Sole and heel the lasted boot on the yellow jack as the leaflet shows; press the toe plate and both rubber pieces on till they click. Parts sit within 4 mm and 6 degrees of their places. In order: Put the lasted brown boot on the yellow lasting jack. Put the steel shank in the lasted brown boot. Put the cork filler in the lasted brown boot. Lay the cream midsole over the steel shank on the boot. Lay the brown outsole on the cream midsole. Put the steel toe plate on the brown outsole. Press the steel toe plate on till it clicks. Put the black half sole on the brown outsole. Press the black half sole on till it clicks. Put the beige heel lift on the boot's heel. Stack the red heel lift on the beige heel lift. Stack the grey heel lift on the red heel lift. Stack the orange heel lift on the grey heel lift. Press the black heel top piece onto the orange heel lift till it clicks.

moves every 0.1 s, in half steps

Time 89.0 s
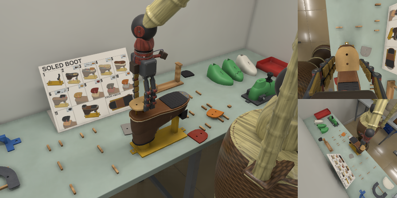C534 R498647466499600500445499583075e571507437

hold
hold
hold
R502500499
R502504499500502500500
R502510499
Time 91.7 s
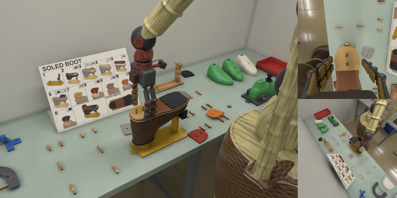C534 R498656466499600500446500584088e566511439

R524452506
R557460515
R590474524498498501507
R612486531498496501500
R623496538500496500500
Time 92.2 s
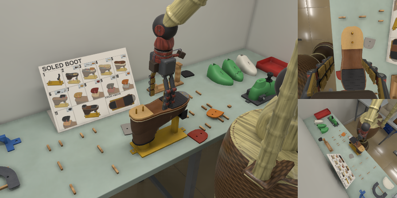C534 R517649472498600499444500583090e581504436

R627498539500496500500
R627498539500496500500
R629498538499494498500
R626508537499494498500
R622524536499494498500e533506498
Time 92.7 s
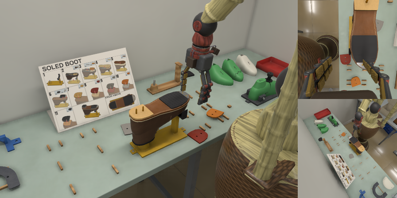C534 R550650482496600498440500580095e598501433

R603554530499496498500
R573590520499496498500
R539614513502494499500
R517624506502494499500
R506616500
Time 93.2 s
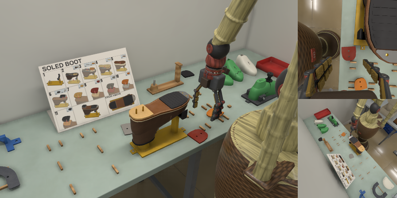C534 R563676486496600496437501577095e592511449

R503604497502498499500
R503584497
R501566497
R502542499
R502518499
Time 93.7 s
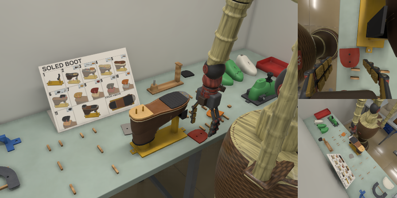C534 R563694486496600496436501577095e583525463

R502502499501500502500
hold
hold
hold
hold
